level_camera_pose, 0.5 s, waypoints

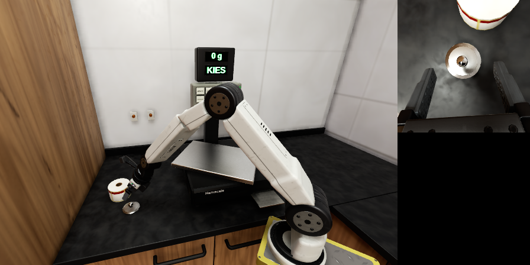R -265 482 554, -53 83 19, 34 0 94, 68. Camera 573, 0 39 92, 100 0 0
R434621389447583519534500594068

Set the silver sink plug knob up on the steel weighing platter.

R432627387448583519534500594068
